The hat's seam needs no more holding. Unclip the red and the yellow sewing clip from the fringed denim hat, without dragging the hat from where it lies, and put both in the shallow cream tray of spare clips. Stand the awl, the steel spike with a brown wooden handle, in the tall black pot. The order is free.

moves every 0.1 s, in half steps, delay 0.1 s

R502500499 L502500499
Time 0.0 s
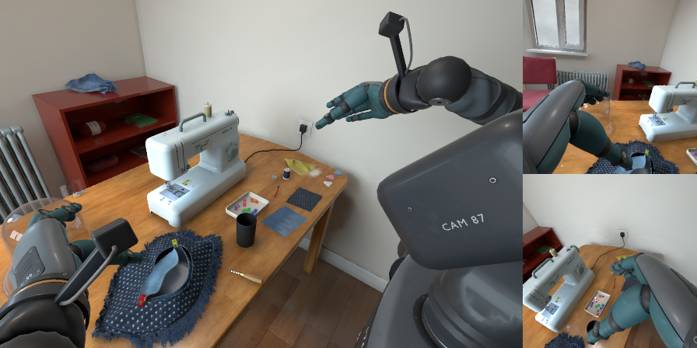C533 R536546383431566531539498592096t515488623i521606624m504606625r487607622l472604602e621540353 L447573316508561579586537463096t515512623i521394624m504394625r487393622l472396602e466585210

R502506499 L502504499
R502518499e498518501 L502518499e500518500
R503534497e500536500 L501536497e500538500
R501546497e500544500 L501546497e500546500
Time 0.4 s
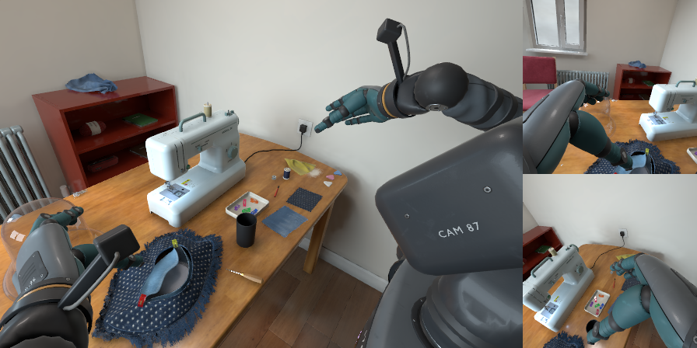C533 R536549383431566531539498592096t515488623i521606624m504606625r487607622l472604602e621542354 L447576316508561579586536463096t515512623i521394624m504394625r487393622l472396602e466587210

R502550499e501544502 L502548499e502546499
R502546499e501542502 L502546499e502542499
R504534499e497538499 L504536499e499540503
R503518497e497526497 L503518497e496530506
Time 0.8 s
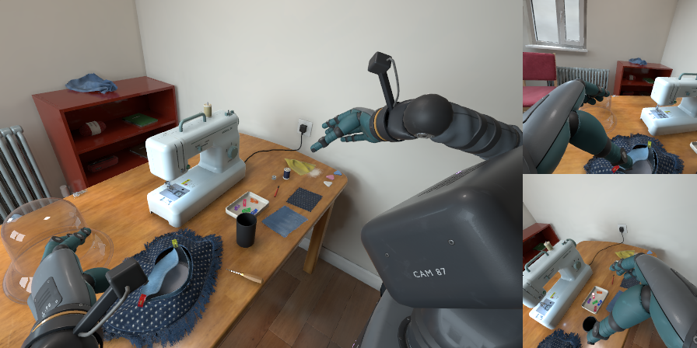C533 R536560383431566531539498592096t515488623i521606624m504606625r487607622l472604602e621554354 L447587316508561579586536463096t515512623i521394624m504394625r487393622l472396602e466599210

Re497510497
R502500499 L502498499
hold
hold
hold
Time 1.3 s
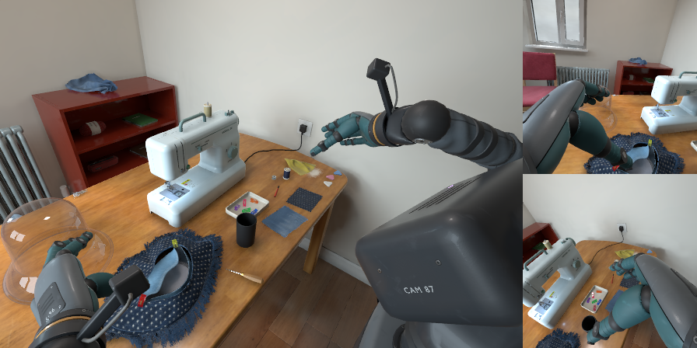C533 R536560383431566531539498592096t515488623i521606624m504606625r487607622l472604602e621555353 L447587316508561579586537463096t515512623i521394624m504394625r487393622l472396602e466601210

Rm500498500
Ri498500500m500481499r500489501l500498501
Ri496500500m500456485r500458494l502476507
Ri495500500m502445462r502437467l506446496
Rm502460456r503450448l507439468
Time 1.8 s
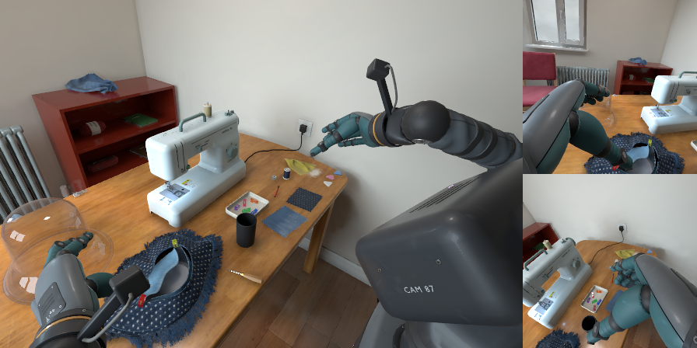C533 R536561383431566531539498592086t515488623i518605624m504572617r487576620l473589608e621555353 L447588316508561579586536463096t515512623i521394624m504394625r487393622l472396602e466601210

Ri498500500l505462455
Rl501489465
Rm500499494l500500486
Ri500499500m500500495r500501495l500501494
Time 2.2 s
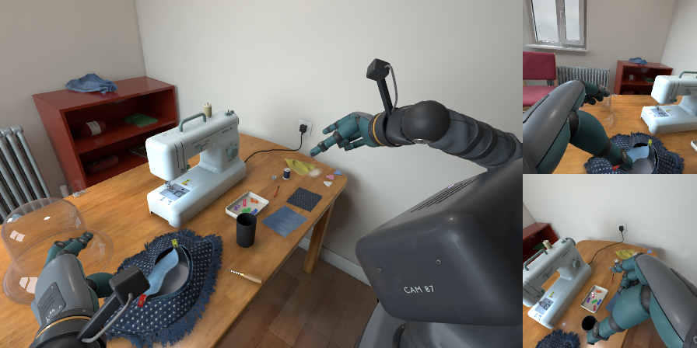C533 R536561383431566531539498592072t515488623i515605624m506543579r490540571l478538564e621555353 L447588316508561579586536463096t515512623i521394624m504394625r487393622l472396602e466601210

R499496509501498504500t500506501i500494501
R497490525505494509500t500511501i500489501
R492482550510490515500t500512501i500486501r500500499
R486476574514484525500t500513500i500486500
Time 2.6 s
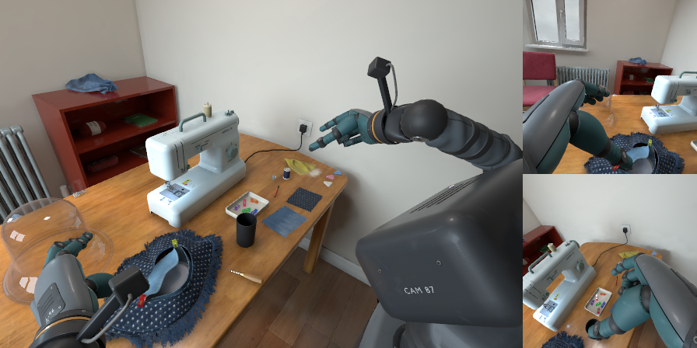C533 R535559387427562531536497593059t515496624i516596625m506544574r490541566l478539560e621557356 L447588316508561579586536463096t515512623i521394624m504394625r487393622l472396602e466601210

R478474592518480530500t500513500i500487500
R473474603522478530500t500513500i500487500
R464480606530478527500t500513500i500488500
R455490605535478525500t500511500i500488500
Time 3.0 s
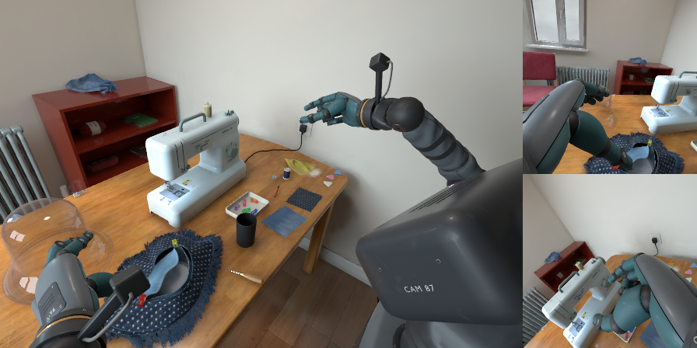C533 R528552411411538524521487597031t515514624i516577625m506544574r490540566l478539560e617580373 L447588317508561579586536463096t515512623i521394624m504394625r487393622l472396602e466601210

R444506593540478519500t500509500i500495500
R431522576545478511500t500507500i500496500
R419532551547480505500t501508499i501489498m500500499r500500499l500501499
R411538526549480500500t499500500i499498500m501500500r499500500
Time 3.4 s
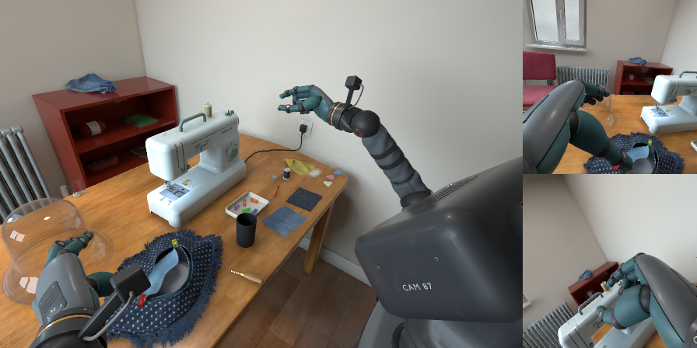C533 R515555427405525518508463592019t515523624i516570625m506543574r490540566l478539560e606598382 L447588317508561579586536463096t515512623i521394624m504394625r487393622l472396602e466601210

R406540500550478496500t500505499i500496499r500500499
R402544480548478492500t500499501i499504501m500500501r500500501l501500501
R403546467548478492500
R408544456548478492500
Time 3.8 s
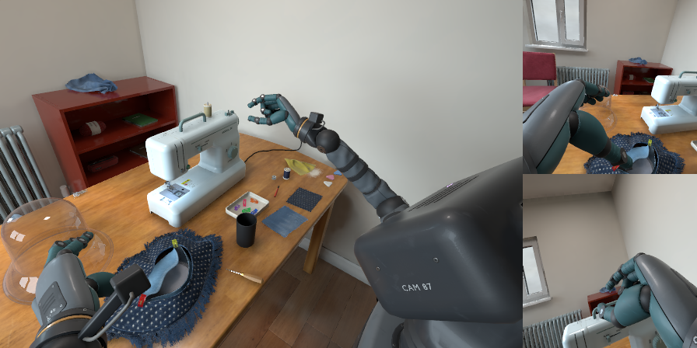C533 R494564426403524511491432573014t515526624i515567625m506543574r490540566l479539560e595609385 L447588317508561579586536463096t515512623i521394624m504394625r487393622l472396602e466601210

R413546446548476490500t500499500
R418546437546476491500r500500499
R426546430544476492500
R430548424544474492500
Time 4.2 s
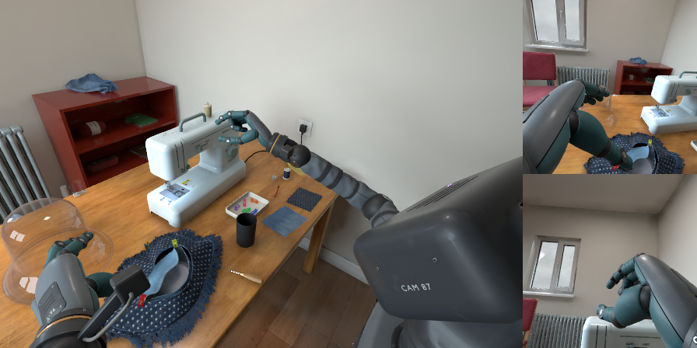C533 R474575414404528503475413542017t515524625i515569625m506543574r490540566l479539560e586610387 L447588316508561579586536463096t515512623i521394624m504394625r487393622l472396602e466600210

R434548423544474492500
R439548419544474492500
R444548417544472492500
R451550418543472490500
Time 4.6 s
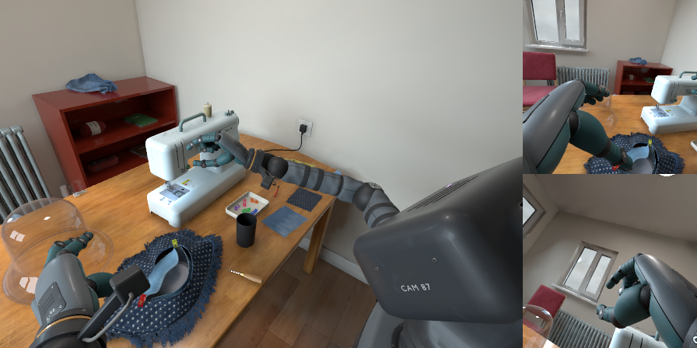C533 R458587394407536493464407499017t515524625i515569625m506543574r490540566l479539560e575601389 L447588316508561579586536463096t515512623i521394624m504394625r487393622l472396602e466600210

R457554422543472490500
R464556424542470492500
R469556426542470492500
R474556428542470492500
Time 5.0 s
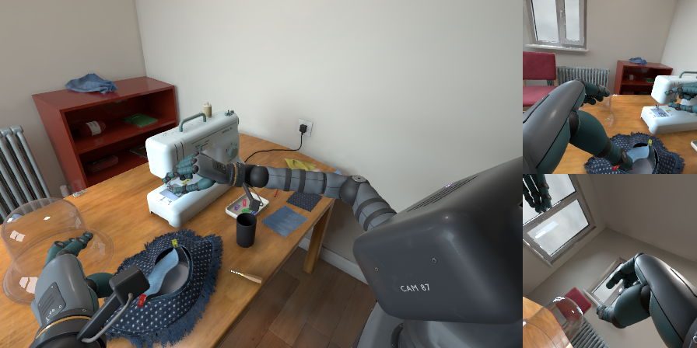C533 R450598380411544487462414466017t515524625i515569625m506543574r490540566l479539560e567598389 L447588316508561579586536463096t515512623i521394624m504394625r487393622l472396602e466600210

R481556430542470492500
R487558432542470492500
R489558433542468492500
R494560434540468493500
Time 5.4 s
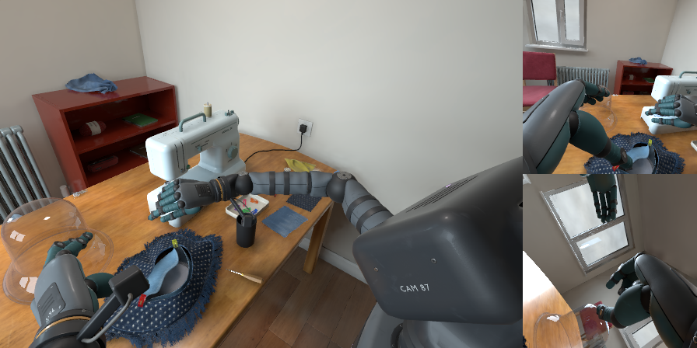C533 R445613362418555483472436429017t515524625i515569625m506543574r490540566l479539560e555593386 L447588316508561579586536463096t515512623i521394624m504394625r487393622l472396602e466600210

R496560435540468493500
R496560435543468494500
R495560438538470494500
R496564446534472493500
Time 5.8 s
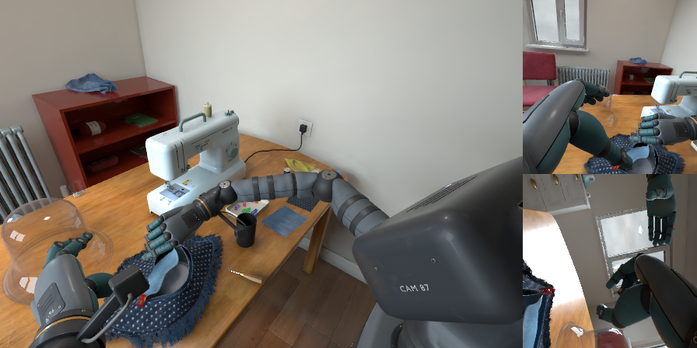C533 R444627348425564483489462408017t515524625i515569625m506543574r490540566l479539560e545591381 L447588316508561579586536463096t515512623i521394624m504394625r487393622l472396602e466600210

R499562460526480496500
R501558474516488498500
R504552488508494499500
R503544497
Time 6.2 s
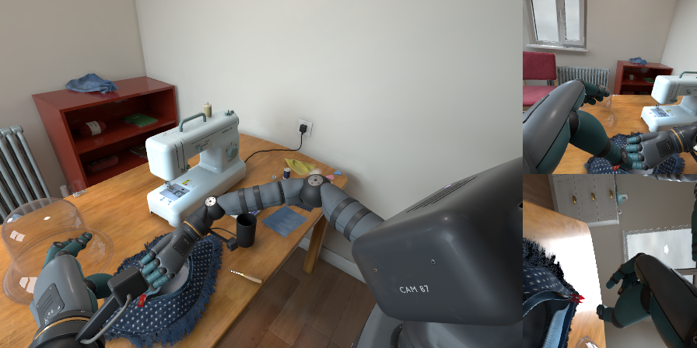C533 R444639342429568484498475403017t515524625i515569625m506543574r490540566l479539560e539592378 L447588316508561579586536463096t515512623i521394624m504394625r487393622l472396602e466600210

R502526499
R502510499
hold
hold
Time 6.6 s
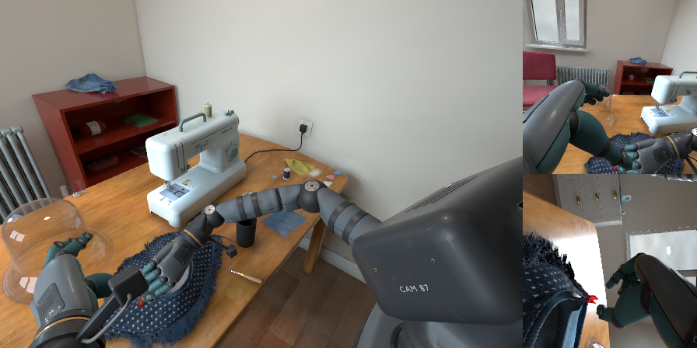C533 R444644342429568484499476403017t515524625i515569625m506543574r490540566l479539560e538596378 L447588316508561579586536463096t515512623i521394624m504394625r487393622l472396602e466600210

hold
hold
R504498500
R506496500
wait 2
R502502499
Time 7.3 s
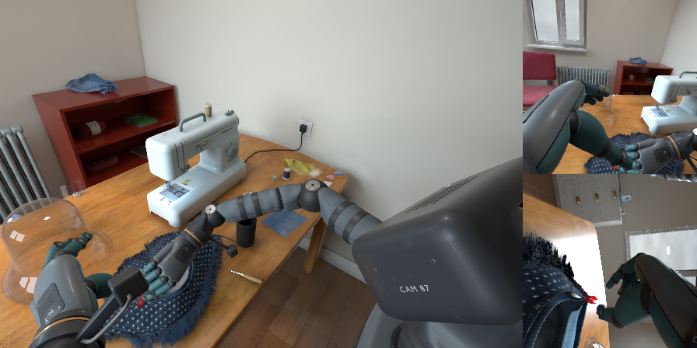C533 R444644342429568484498476403017t515524625i515569625m506543574r490540566l479539560e539596378 L447588316508561579586536463096t515512623i521394624m504394625r487393622l472396602e466600210

R498510501
R494518502500498500500
R489522500
R489520498500498500500
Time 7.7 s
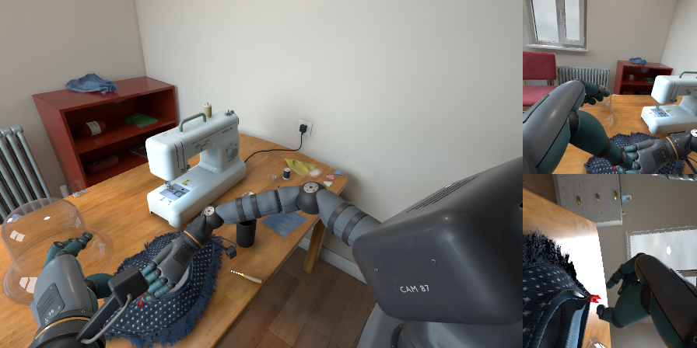C533 R443646342429568484499476403017t515524625i515569625m506543574r490540566l479539560e537598377 L447588316508561579586536463096t515512623i521394624m504394625r487393622l472396602e466600210

R488516496
R490512497
R495508498
hold
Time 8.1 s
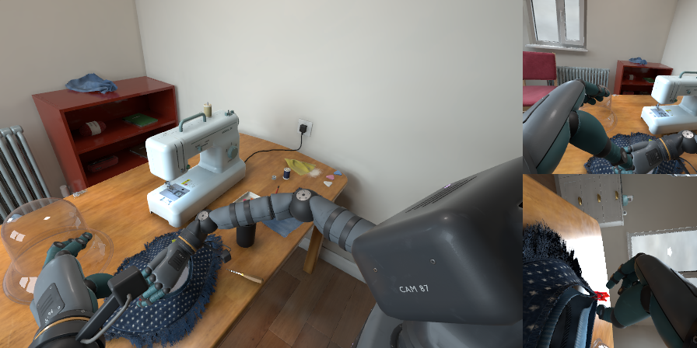C533 R440650342429569483500476403017t515524625i515569625m506543574r490540566l479539560e533601374 L447588316508561579586536463096t515512623i521394624m504394625r487393622l472396602e466600210

hold
Rt500504500i500497500
Rt500506500i500495500
Rt500506500i500495500
Rt500505500i500495500
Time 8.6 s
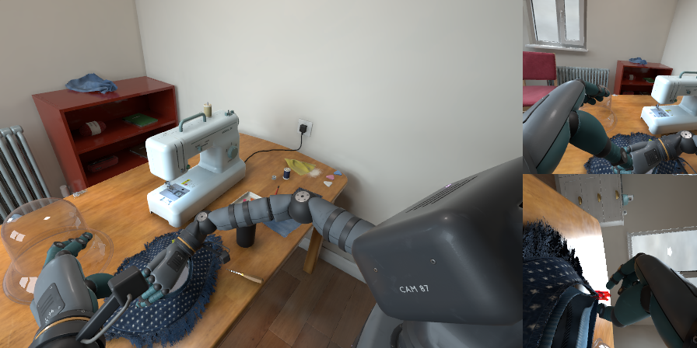C533 R439651342429568483500476403013t515527625i515566626m506543574r490540566l479539560e533601373 L447588316508561579586536463096t515512623i521394624m504394625r487393622l472396602e466600210

Rt499505500i500494500
Rt499505500i500494500
Rt500505500i501494500
Rt500505500i501494500
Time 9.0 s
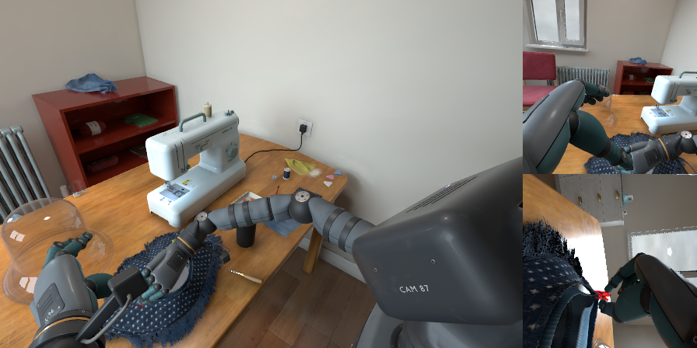C533 R439651342429568483500476403003t515534625i516560626m506543574r490540566l479539560e533601373 L447588316508561579586536463096t515512623i521394624m504394625r487393622l472396602e466600210

Rt501506498i501493498l500500499
Rt502519493i503482492m500500497r500500498l500500498
Rt504530486i506471485r500500497l500500497
Rt504533484i506469483m500500497r500500497
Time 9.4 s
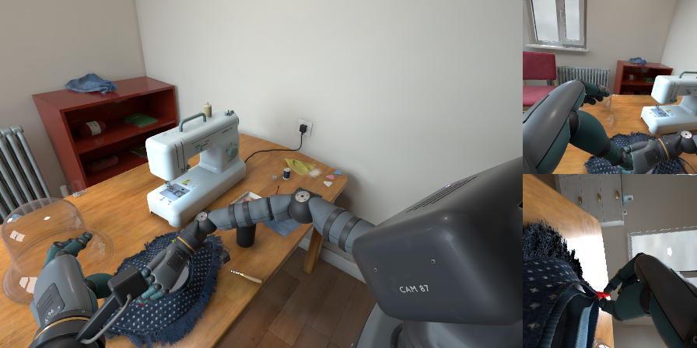C533 R439651342429568483500476403000t515535625i516556626m506543574r490540565l479539559e533601373 L447588316508561579586536463096t515512623i521394624m504394625r487393622l472396602e466600210

Rt505533483m500500497r500500497l501500497
Rt505531484i506470483m500500497r500500497
Rt506530485m500500497r500500497l501501498
Rm500500497r500500497l500500498
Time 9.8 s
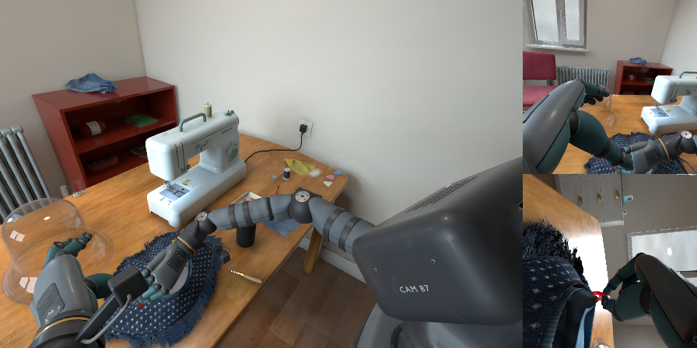C533 R439651342429568483500476403000t513539623i517555625m506544569r490540561l479540555e533601373 L447588316508561579586536463096t515512623i521394624m504394625r487393622l472396602e466600210

hold
Rm500500497r500501497l500500498
R503496501503498501500
R504494500507494502500t507530485m500500497l500501498
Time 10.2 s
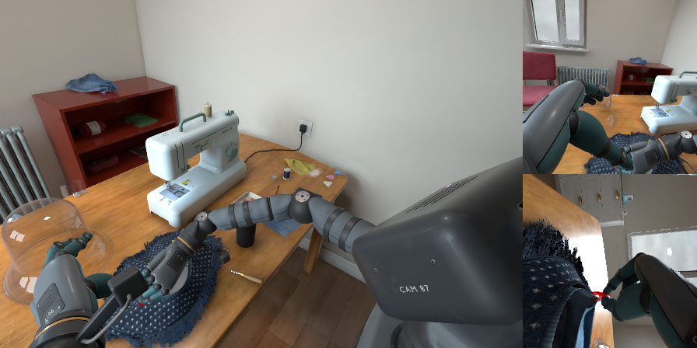C533 R439651342429568483500476403000t513539623i517555625m506544566r490540558l479540553e533601373 L447588316508561579586536463096t515512623i521394624m504394625r487393622l472396602e466600210

R504492500510490503500
R504490500511488502500m500501498r499501499l500501499
R506490500514488503500
R506490500517486504500
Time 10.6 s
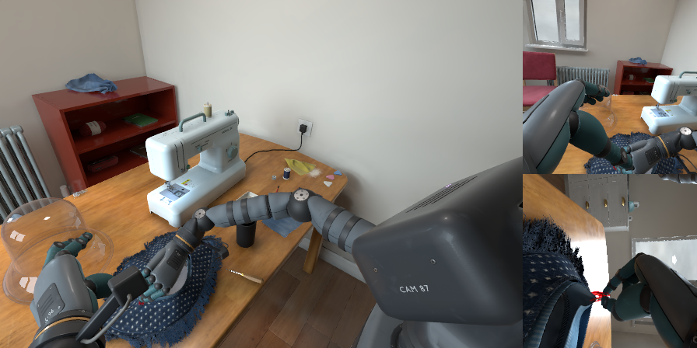C533 R440649342429569483508484402000t514539623i517555625m506544563r490541557l478541551e531598372 L447588316508561579586536463096t515512623i521394624m504394625r487393622l472396602e466600210

R506490500517484504500t507530485r500502499
R506490500516484502500
R504490500514486503500
R506490500510490503500
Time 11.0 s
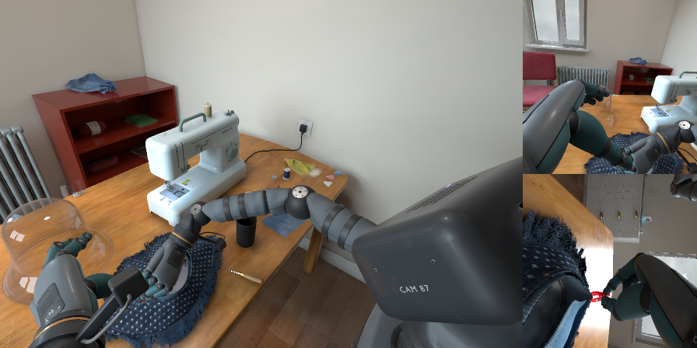C533 R440647342429569483519496402000t514539623i517555625m506545563r490543556l478541551e529595371 L447588316508561579586536463096t515512623i521394624m504394625r487393622l472396602e466600210

R506492500507494502500
R505492502504496500500
hold
hold
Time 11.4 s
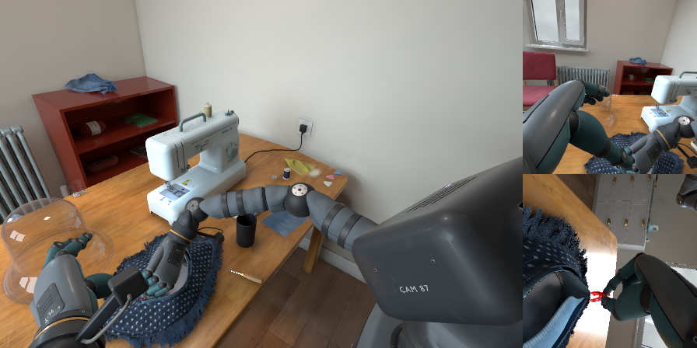C533 R441646342429569483524501403000t514539623i517555625m506545563r490543556l478541551e529594371 L447588316508561579586536463096t515512623i521394624m504394625r487393622l472396602e466600210

hold
R504480500t508529486i506471484
R508460503499502503500t508528487i505472485
R510442515495506504500i505473486
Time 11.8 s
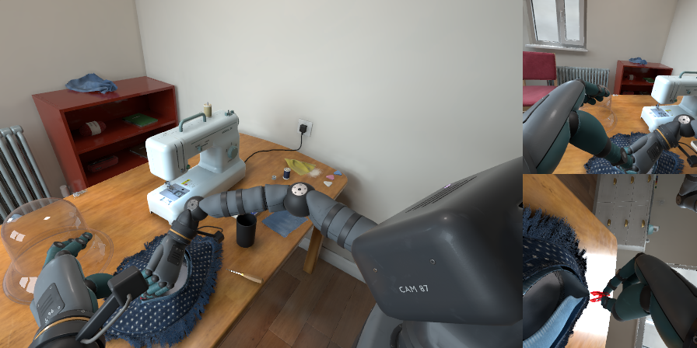C533 R441644342430569483524501403000t514539623i517555625m506545563r490543556l478541551e529593371 L447588316508561579586536463096t515512623i521394624m504394625r487393622l472396602e466600210

R513436527491514504500t507527487
R518446547481526507500t505527488i505474487
R523466566474536510500
R527480575470542512500
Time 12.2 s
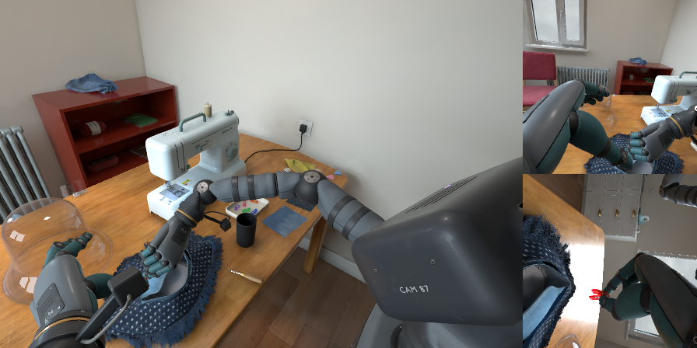C533 R443632348425565486513494401000t517538624i516555625m506545563r490543556l478541551e537588377 L447588316508561579586536463096t515512623i521394624m504394625r487393622l472396602e466600210

R526484573471542513500
R527486575471542513500t503526488
R528486577472544511500
R532490578471544509500
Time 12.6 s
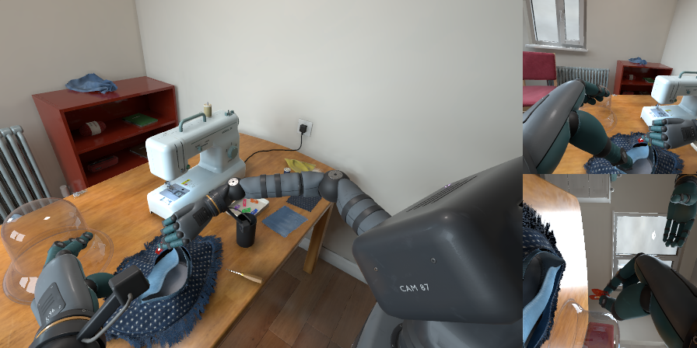C533 R448628366417556498483472406000t517539624i516555625m506545563r490543556l478541551e554593386 L447588316508561579586536463096t515512623i521394624m504394625r487393622l472396602e466600210

R535492579473544508500
R538494582474546506500
R541496583474546504500
R543498584474544504500
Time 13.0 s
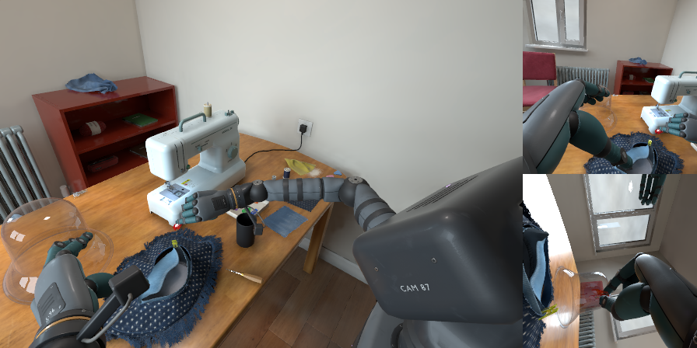C533 R455626384417553516455452425000t517539624i516555625m506545563r490543556l478541551e569599389 L447588316508561579586536463096t515512623i521394624m504394625r487393622l472396602e466600210

R546500585475546501500
R548504586474546499500
R553506587476546499500
R557508587476546499500
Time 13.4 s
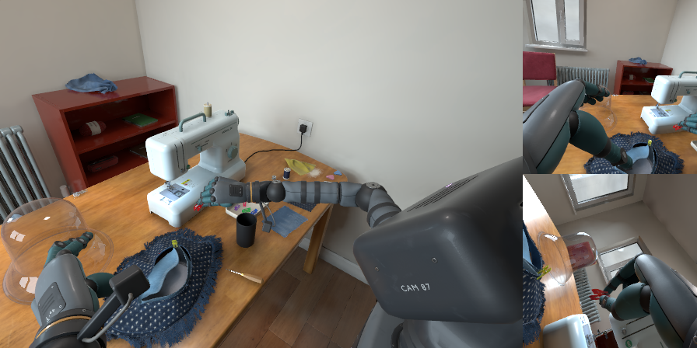C533 R465626404425557532435439455000t517539624i516555625m506545563r490543556l478541551e581603388 L447588316508561579586536463096t515512623i521394624m504394625r487393622l472396602e466600210

R558510585475546497500t502525489
R562514583474546495500
R566518582476546492500
R570522580475546490500
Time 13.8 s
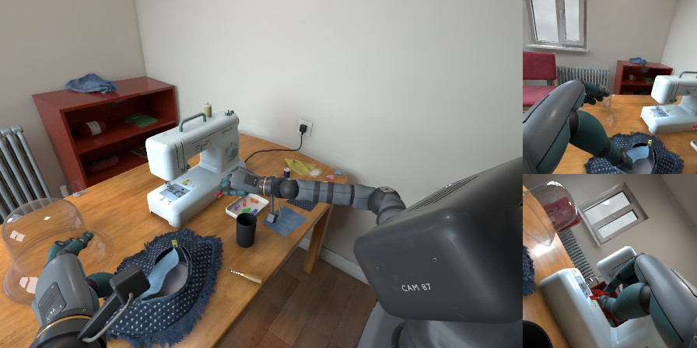C533 R478629424440567544424436493000t516538624i516555625m506545563r490543556l478541551e589604387 L447588316508561579586536463096t515512623i521394624m504394625r487393622l472396602e466600210

R573524579475544490500
R575526578475544490500
R572530575477542490500
R555542558482532492500
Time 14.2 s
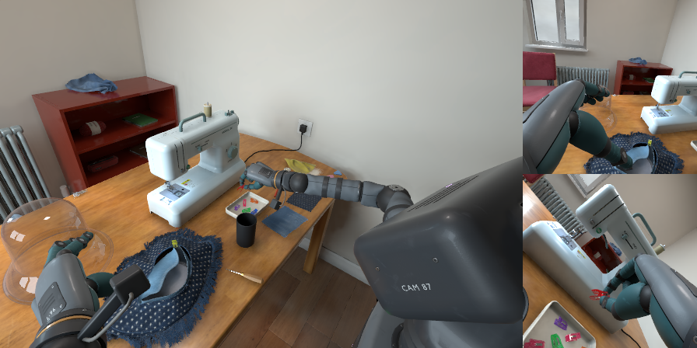C533 R495635442461579547423444531000t516538624i516555625m506545563r490543556l478541551e594601386 L447588316508561579586536463096t515512623i521394624m504394625r487393622l472396602e466601210

R538552537487522494500
R520550518492512497500
R507536506
R501520497
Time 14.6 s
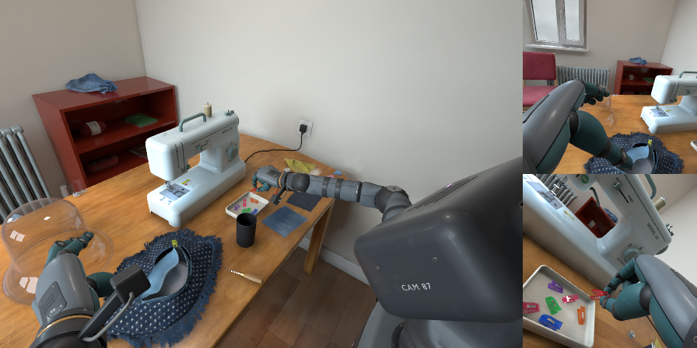C533 R504646452473586543428452551000t516538624i516555625m506545563r490543556l478541551e593603386 L447588317508561579586536463096t515512623i521394624m504394625r487393622l472396602e466601210

hold
hold
hold
hold
hold
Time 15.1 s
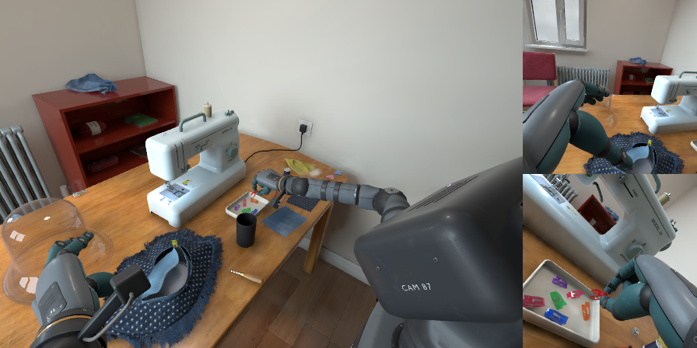C533 R505649452473586543428452551000t516538624i516555625m506545563r490543556l478541551e592604386 L447588317508561579586536463096t515512623i521394624m504394625r487393622l472396602e466600210

R499498496
hold
R499498496
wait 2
R501498497
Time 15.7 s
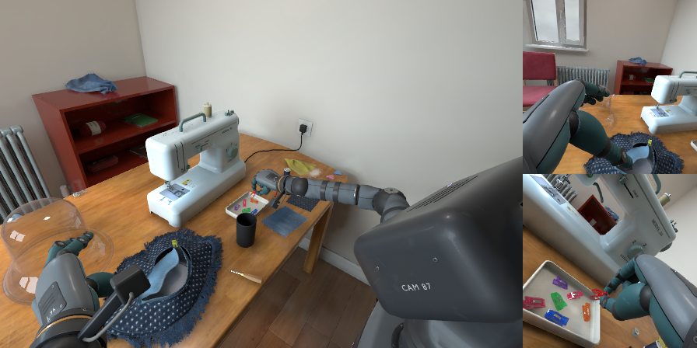C533 R504649451473586543428452551000t516538624i516555625m506545563r490543556l478541551e592604386 L447588317508561579586536463096t515512623i521394624m504394625r487393622l472396602e466601210

R501504497
R503518497
R503530497
R501538497
R502538499
